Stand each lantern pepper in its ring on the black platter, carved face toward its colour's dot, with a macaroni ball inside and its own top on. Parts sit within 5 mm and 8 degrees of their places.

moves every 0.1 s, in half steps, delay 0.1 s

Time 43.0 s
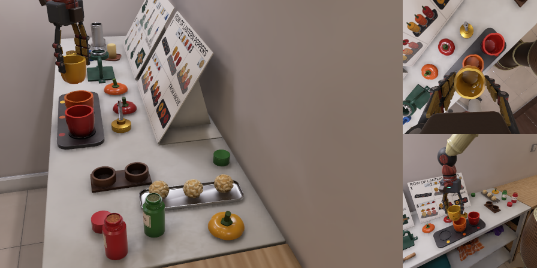C531 R404617536500600499456499410073e371483460

R483552572503484499500
R486562552504488499500
R491564531504490501500
R495558515502492501500
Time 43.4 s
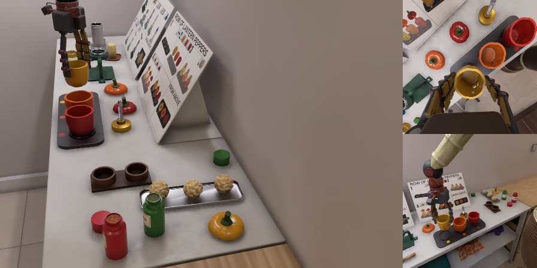C531 R401630549500600499464499407073e373493472

R498546506503494499500
R497532501503496499500
R498516499
R499506497
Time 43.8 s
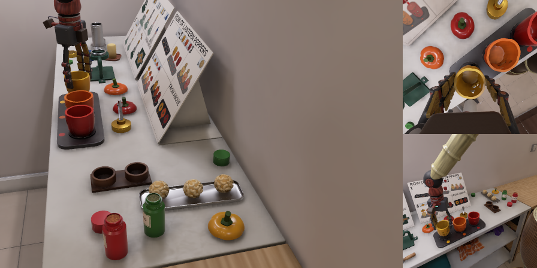C531 R401638550500600500467500405073e373498475

hold
hold
hold
R499506497
R501516498
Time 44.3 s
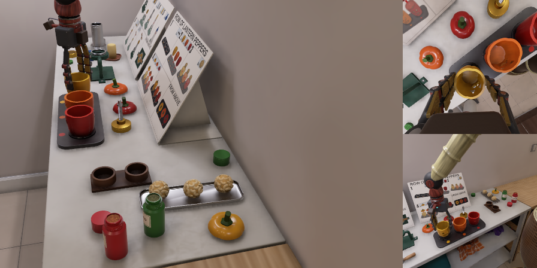C531 R401639550500600501467500405073e374499476

R499518497
R499512497500500500514
hold
hold
